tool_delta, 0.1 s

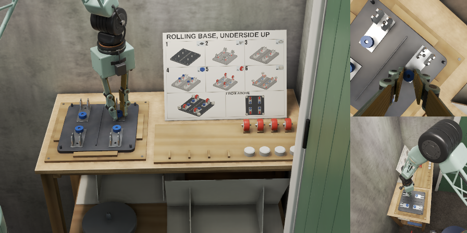R -216 1088 1571, 1 100 1, 85 -1 52, 24. Base. Camera 1145, -1 58 81, 100 2 0

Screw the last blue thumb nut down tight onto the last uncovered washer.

R501500500501500540490
